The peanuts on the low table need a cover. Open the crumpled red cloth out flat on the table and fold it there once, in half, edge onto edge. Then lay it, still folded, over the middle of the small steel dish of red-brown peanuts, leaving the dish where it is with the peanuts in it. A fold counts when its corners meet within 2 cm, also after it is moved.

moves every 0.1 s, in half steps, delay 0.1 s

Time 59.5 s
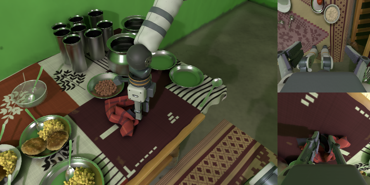C546 R495641365500600500468500405029e532538397 L551619270500600500439500579120e584534218

R491516502
hold
hold
R499502501500500500490
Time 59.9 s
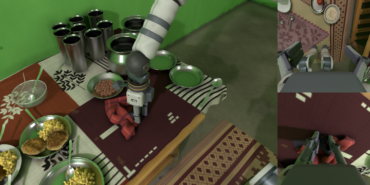C546 R494646365500600500468500405028e530540395 L551619270500600500439500579120e584534218

R499504501500500500490
R500504500500500500490
hold
R501502501500500500491
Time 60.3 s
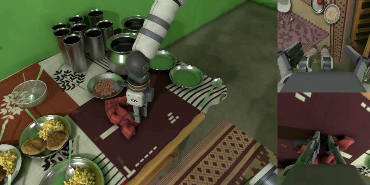C546 R494646365500600500468500405018e530540395 L551619270500600500439500579120e584534218

R501502501500500500491
R501502501501500499491
R500502500501500499493
hold
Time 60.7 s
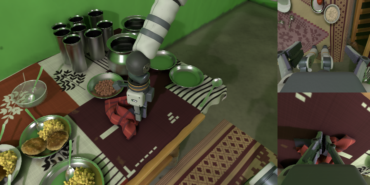C546 R494647365500600500468500405009e530540395 L551619270500600500439500579120e584534218

R500502500500500500495
R500502500500500500495
hold
hold
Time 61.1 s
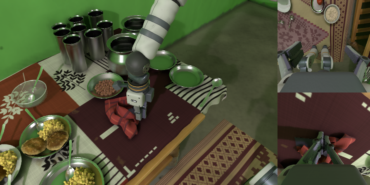C546 R494647365500600500468500405002e530540394 L551619270500600500439500579120e584534218

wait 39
R499502501
hold
R500502500
hold
hold
R506478500500498500500
R511452500500496500500
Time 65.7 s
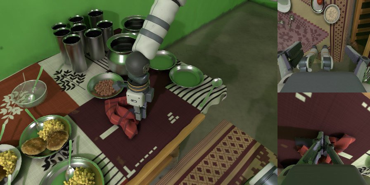C546 R494647365500600500468500405002e530540394 L551619270500600500439500579120e584534218

R520420501500494500500
R527404500500490500500
R545404499500484500500
R565422500500478500500
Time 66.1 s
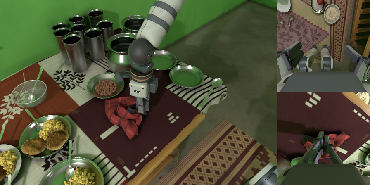C546 R497637365500600500471500404002e537535401 L551619270500600500439500579120e584534218

R586468499499472499500
R599510498500466497500
R600542500500464497500
R595552500500466497500
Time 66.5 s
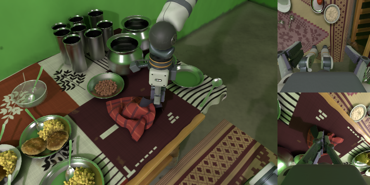C546 R512626365499600500488500401002e548531408 L551619270500600500439500579120e584534218

R579552500499472499500
R568550500499478499500
R559550500500482500500
R557552499500482500500
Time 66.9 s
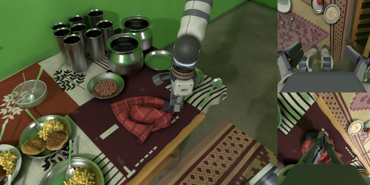C546 R526635365499600500506500400002e549531408 L551619270500600500439500579120e584534218

R551548499500482500500
R543542499499486499524
R527526500499492499500
hold
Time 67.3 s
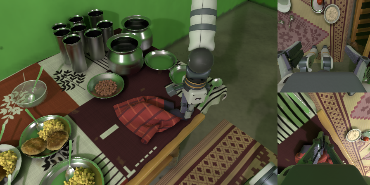C546 R537645365499600500519500402002e544534405 L551619270500600500439500579120e584534218

hold
hold
hold
hold
